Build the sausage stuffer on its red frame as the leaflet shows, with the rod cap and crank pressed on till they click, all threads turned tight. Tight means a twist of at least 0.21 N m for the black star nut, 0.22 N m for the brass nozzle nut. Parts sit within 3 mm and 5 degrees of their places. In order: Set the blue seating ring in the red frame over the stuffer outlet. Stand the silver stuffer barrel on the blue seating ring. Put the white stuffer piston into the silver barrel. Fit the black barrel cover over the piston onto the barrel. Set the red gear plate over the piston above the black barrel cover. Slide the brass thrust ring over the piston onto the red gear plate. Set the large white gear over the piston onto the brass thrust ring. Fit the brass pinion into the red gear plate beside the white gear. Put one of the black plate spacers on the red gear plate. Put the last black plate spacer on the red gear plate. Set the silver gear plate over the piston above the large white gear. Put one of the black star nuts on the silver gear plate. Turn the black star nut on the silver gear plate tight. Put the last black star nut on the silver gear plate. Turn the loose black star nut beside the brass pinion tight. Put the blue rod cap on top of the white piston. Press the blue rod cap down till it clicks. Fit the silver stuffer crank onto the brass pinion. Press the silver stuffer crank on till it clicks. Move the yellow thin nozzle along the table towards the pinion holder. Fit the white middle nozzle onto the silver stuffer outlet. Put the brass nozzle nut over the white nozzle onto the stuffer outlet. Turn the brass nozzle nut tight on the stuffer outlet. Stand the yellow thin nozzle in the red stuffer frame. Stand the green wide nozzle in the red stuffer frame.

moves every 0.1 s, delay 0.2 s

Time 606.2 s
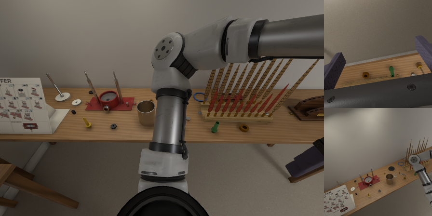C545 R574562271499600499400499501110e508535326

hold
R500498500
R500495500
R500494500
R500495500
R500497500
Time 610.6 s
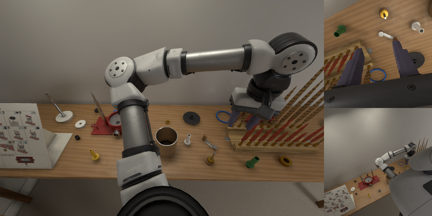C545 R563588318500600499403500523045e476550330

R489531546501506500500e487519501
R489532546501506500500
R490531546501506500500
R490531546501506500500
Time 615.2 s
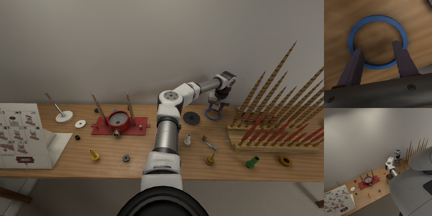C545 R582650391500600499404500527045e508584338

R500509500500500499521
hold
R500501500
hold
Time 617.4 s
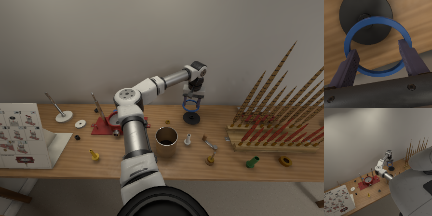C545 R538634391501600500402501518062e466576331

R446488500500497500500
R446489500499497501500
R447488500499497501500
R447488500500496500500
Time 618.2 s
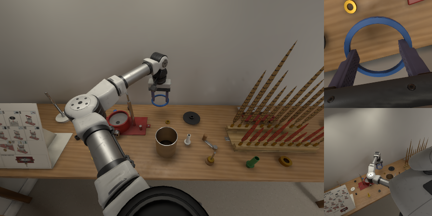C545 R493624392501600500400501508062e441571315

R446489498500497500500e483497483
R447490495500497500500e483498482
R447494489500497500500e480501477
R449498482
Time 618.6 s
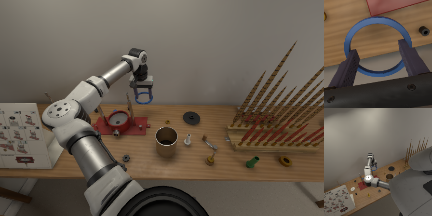C545 R471619391502600500400502504062e433570307

R453504474500499501500
R459510469
R468518472
R477524479
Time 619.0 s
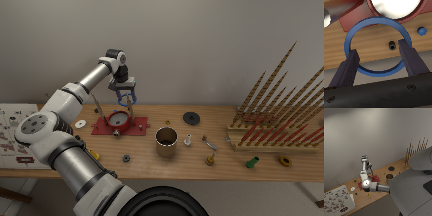C545 R450620383501600500400501502062e423572293

R487527487
R494526493
R498520497
R499512499
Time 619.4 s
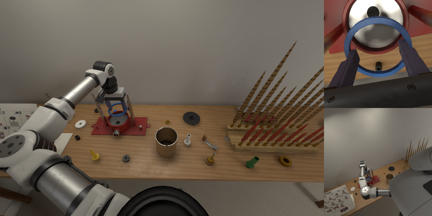C545 R442629375501600500400501502062e419576286

R500505500
hold
R500500500
hold
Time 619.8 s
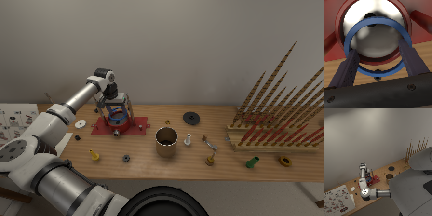C545 R441635374501600500400501502062e419578286

hold
R500500496
R500501492
R501502488
R501502487
R501504491
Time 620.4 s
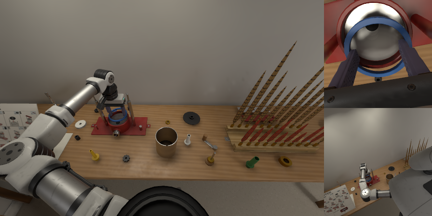C545 R441635371501600500400501502062e418579283

R500506496
R501506499
R500505500
R500503500
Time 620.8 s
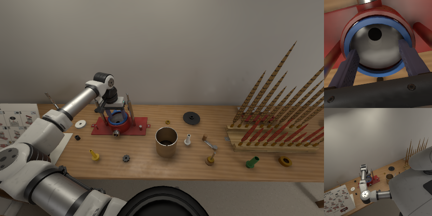C545 R441637369501600500400501502062e417579281

hold
hold
hold
R500503500
R500506500
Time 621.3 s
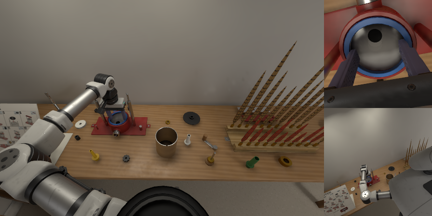C545 R441638369501600500400501502062e417580281

R500507500
R500505500
R500503500
hold
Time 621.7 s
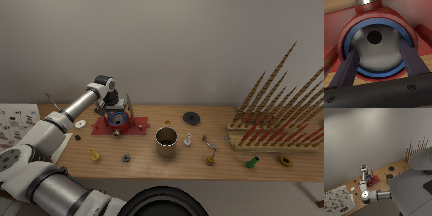C545 R441640369501600499400501502062e417581281

hold
R500501500500500500490
R500500500500500500490
R500500500500500500490
R500500500500500500490
hold
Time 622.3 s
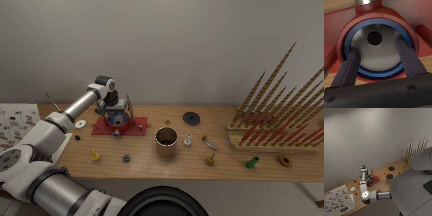C545 R441640369501600499400501502052e417581281

hold
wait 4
R500494500
R500485500
R500471500
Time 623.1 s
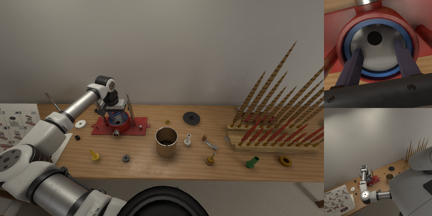C545 R441640369501600499400501502048e417581281

R500459500
R500450500
R500448500
R500455498
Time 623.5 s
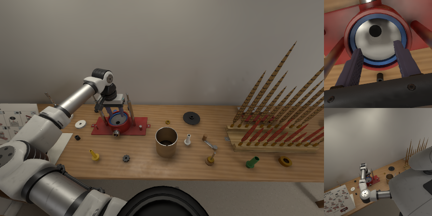C545 R441629369501600499400501502048e417576281

R499465494
R499477481
R501485466500500500540
R506491454500498500540
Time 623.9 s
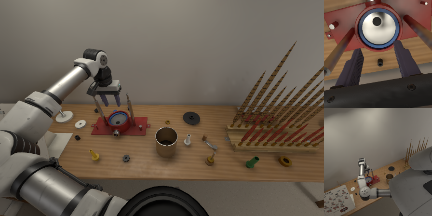C545 R441611368501600500400501502048e418566281

R514494450500496500540
R528500457500493500540
R541505466500491500540
R550510478499489500540
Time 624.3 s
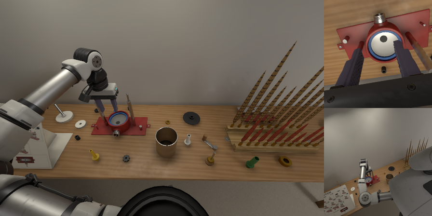C545 R445606348501600500400501498055e413564263

R554512486499488500533
R556514491500487499500
R556514492500487499500
R556514492500487499500
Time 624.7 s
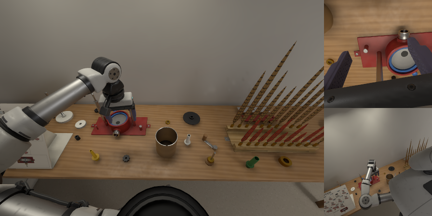C545 R466610340500600500402500482089e414562267

R555513492500488500500
R554513491500488500500
R552513492500488499500
R544513493500490499500
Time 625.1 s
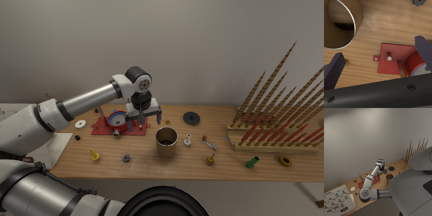C545 R489615336500600500407500464110e419559281

R532512495500492499500
R518511497
R508509499
R502505500500500500500
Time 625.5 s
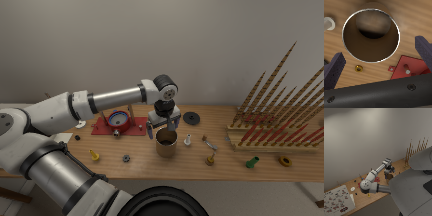C545 R504620333500600500412500452110e424558290

R500502500
hold
hold
hold
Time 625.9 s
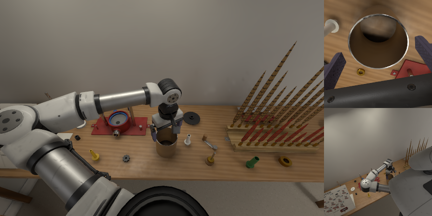C545 R506623333500600500413500451110e425559292

R500505500
R499511499
R500517499
R500518500
R500515500
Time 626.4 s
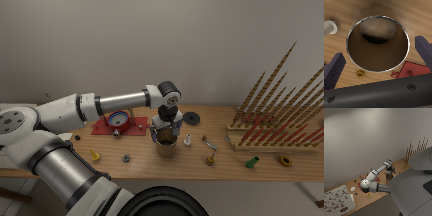C545 R506626333500600500413500451110e425560292

R500511500
hold
hold
R500500500
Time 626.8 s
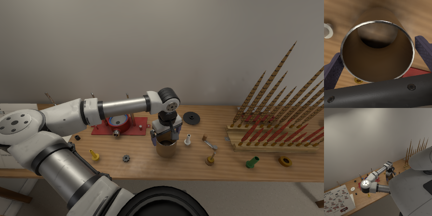C545 R506632333500600500413500451110e424563293

R500500500500500500460
R500500500500500500460
R500500500500500500460
hold
R500500500500500500460
R500500500500500500490
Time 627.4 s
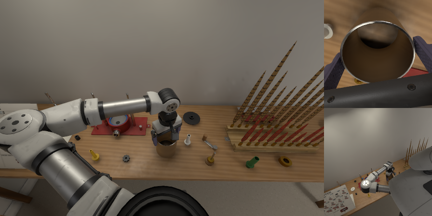C545 R506632333500600500413500451099e424563293

R500500500500500500490
R500500500500500500490
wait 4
R500494500
R498487500
R490482502500498500500
R480480504500496500500
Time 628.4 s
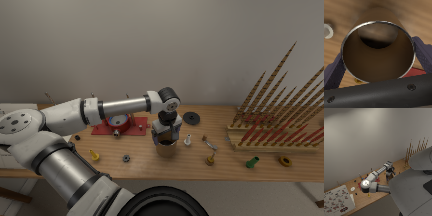C545 R506629333500600500413500451099e424562293

R466480507500493500500
R455480508500491500500
R449481508500491500500
R448480509500491500500
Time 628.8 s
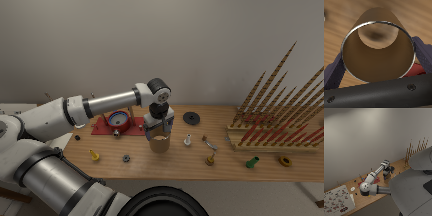C545 R493621335500600500417500444099e419560282

R448481510500490501500
R448481510500490501500
R448481509500490501500
R449480509501491500500
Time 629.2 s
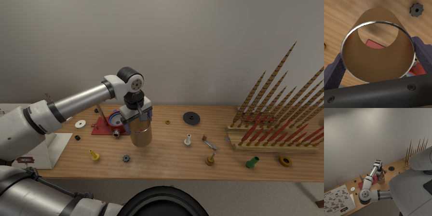C545 R471614339500600500426500433099e415558268

R449481511501491500500
R451483515500491500500
R456487525500491501500
R464492536500493501500
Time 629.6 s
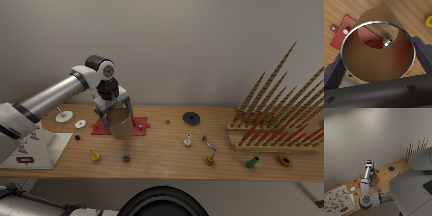C545 R450606344501600500435501424099e414557261

R477499546500495501500
R488505549
R497509543
R500511532501500500500
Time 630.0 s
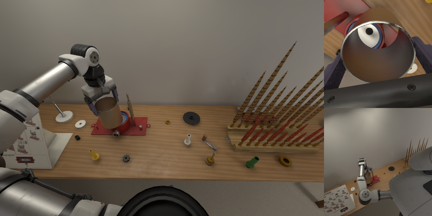C545 R439605361500600500442500419099e417557273

R502510519
R501508508
R502504502
R501501500
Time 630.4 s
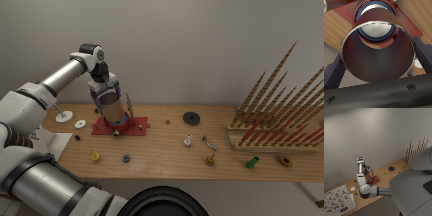C545 R439609370500600501442500419099e419559281

hold
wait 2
R503502498
R505505496
R506508496
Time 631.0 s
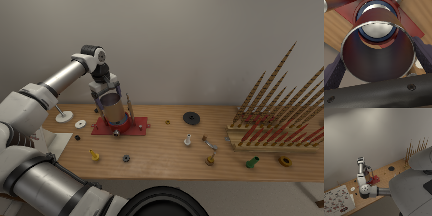C545 R439610370500600501442500419099e419560281

R505508497
R504508498
R502507499
R500506500
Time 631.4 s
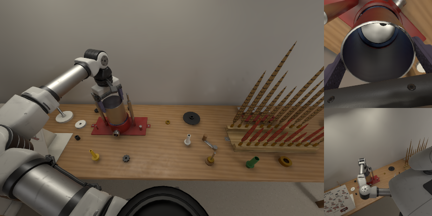C545 R441613369500600501442500419099e419561280

R500504500
R500502500
hold
hold
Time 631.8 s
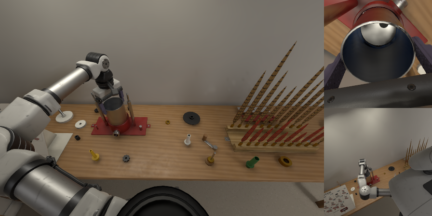C545 R441616369500600501442500419099e418562280

R500501500500500500511
hold
hold
hold
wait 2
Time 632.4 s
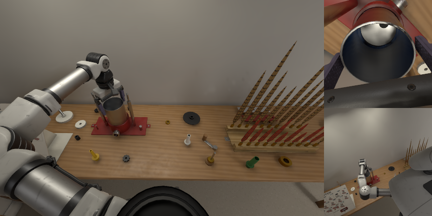C545 R441616369500600500442500419110e418562281

R500493500
R500485500
R500470500
R499458500500499500500
R496449500500497500500
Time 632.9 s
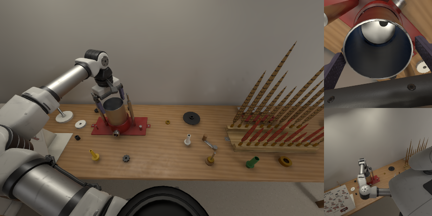C545 R441610369500600501442500419110e419559280

R491449501501493500460
R482458502503486500460
R474471503505479500460
R467487504506474500500
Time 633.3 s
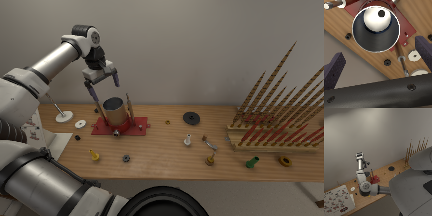C545 R439591369500600502448502415110e421552281

R465499505507472500460
R463506506507472499460
R463507506507472498463
R463508505508471498500
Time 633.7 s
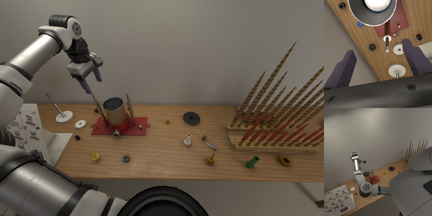C545 R425587371498599510482510402070e421548277

R464508505508471498500
R464507505508472497500
R464507505508473496500
R464507505508473495500
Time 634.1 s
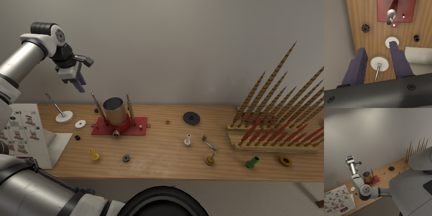C545 R408590374495598521529521407036e418552273

R464507505509472494500
R464507505509472493500
R464507505509473493500
R464508505509473493500
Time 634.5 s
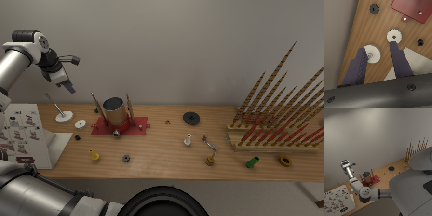C545 R393593376493595530565527429036e417555271

R464507505509473492500
R464507505509474491500
R464507505509474491500
R464507505509474490500
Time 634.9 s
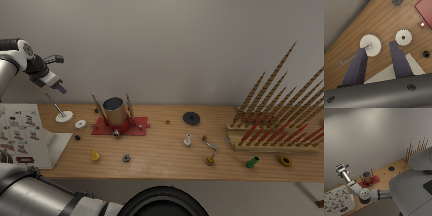C545 R380595378491592538587526458036e416558271

R464507506510475490500
R464507505510475489500
R465507505509476489500
R471508504508480490500
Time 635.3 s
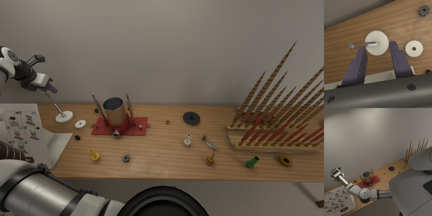C545 R364598380489588546599515496036e416563275

R479509503506485493500
R488509502504491496500
R495508502
hold
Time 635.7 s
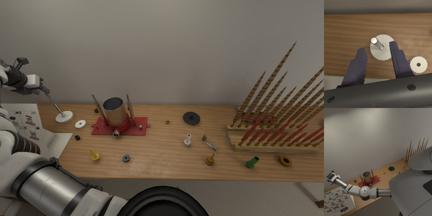C545 R353602382487584552597500524036e418567282

R500501500
R500500499
hold
hold
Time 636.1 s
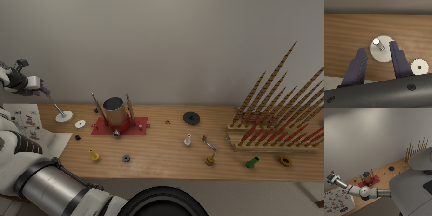C545 R353603382487584553597500524036e418568282

hold
R500503503
R499506506
R498510508
R497512508
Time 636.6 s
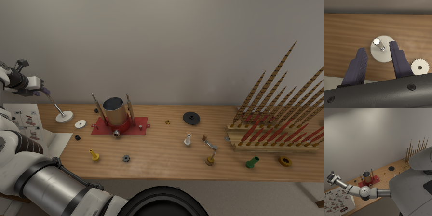C545 R353604382487584553597500524036e418568282

R497513508
R498512508
R499509506
R499506504
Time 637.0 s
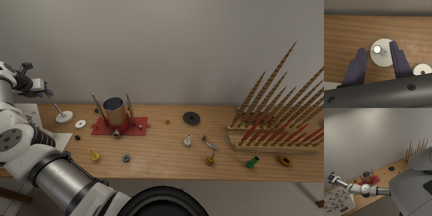C545 R351609386487584553597500524036e422571290

hold
R500501501
hold
R500500499500500500464
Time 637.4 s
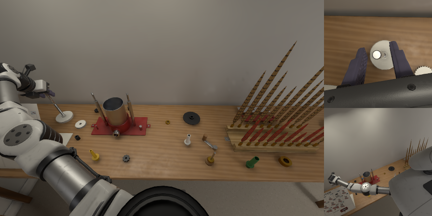C545 R351611387487584553597500524036e423571292

hold
hold
hold
hold
hold
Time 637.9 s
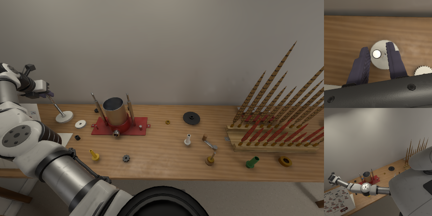C545 R351611387487584553597500524012e422571292

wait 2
R500495501
R500487501
R500474501
R501464499
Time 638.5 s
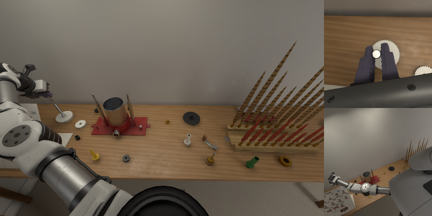C545 R351610387487584552597500524011e424570293

R506459496499498500500
R511461492498497500500
R516461488496495500500
R522460484495494499500
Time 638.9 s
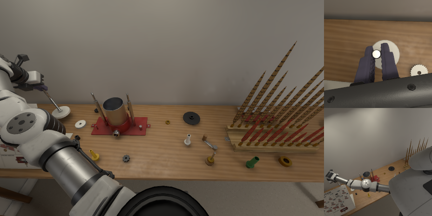C545 R352598386487585552597500525011e425564295

R527459482495493499500
R529459481497492499500
R529458482500491500500
R529457483504490500500
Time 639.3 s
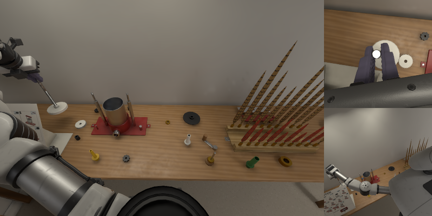C545 R362580379483588544594501535011e421552279

R528457484507489499500
R526456485510489499500e497488466
R523460488511490499500e497496469
R517469491510492499500e496502477
